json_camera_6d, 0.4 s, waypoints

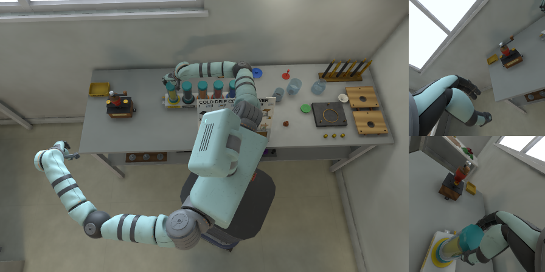R -188 -282 1472, 1 41 91, -88 -43 20, 53, tips 12 9 105, 18 74 105, 3 74 105. L -584 74 1129, 1 40 92, 47 81 -35, 40, tips 13 -13 105, 18 -66 105, 4 -65 105. Base. Camera 1419, -1 -40 -92
{"right": {"position": [-0.188, -0.282, 1.472], "rotation": [-0.478, 0.805, -0.352, -0.878, -0.433, 0.203], "gripper": 0.053, "thumb": [0.012, 0.009, 0.105], "index": [0.018, 0.074, 0.105], "middle": [0.003, 0.074, 0.105]}, "left": {"position": [-0.584, 0.074, 1.129], "rotation": [0.882, -0.435, 0.181, 0.471, 0.808, -0.355], "gripper": 0.040, "thumb": [0.013, -0.013, 0.105], "index": [0.018, -0.066, 0.105], "middle": [0.004, -0.065, 0.105]}, "base": [0.000, 0.000, 0.000]}

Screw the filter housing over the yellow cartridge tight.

{"right": {"position": [-0.190, -0.282, 1.473], "rotation": [-0.977, 0.200, -0.072, -0.212, -0.895, 0.393], "gripper": 0.038, "thumb": [0.013, 0.023, 0.104], "index": [0.017, 0.063, 0.105], "middle": [0.003, 0.067, 0.105]}, "left": {"position": [-0.584, 0.074, 1.129], "rotation": [0.882, -0.435, 0.182, 0.471, 0.808, -0.354], "gripper": 0.040, "thumb": [0.013, -0.013, 0.105], "index": [0.018, -0.066, 0.106], "middle": [0.004, -0.065, 0.105]}, "base": [0.000, 0.000, 0.000]}
